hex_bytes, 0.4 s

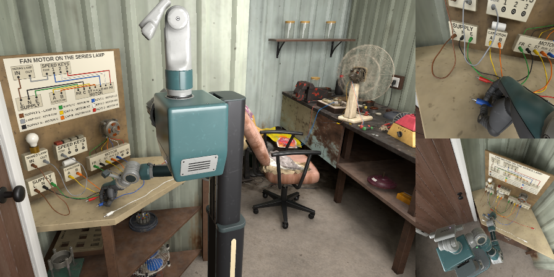R -452 724 1099, -33 90 -29, -66 0 75, 1, tips 18 35 106, 18 57 108, 7 43 66, -10 40 59, -21 40 54. Base. Camera 1520, 0 35 94, 100 0 0

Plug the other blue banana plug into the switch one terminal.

91E8025C28388A095EFFF8047FE8048038047FF8008077EF80180B7F27FD8097EE800800800
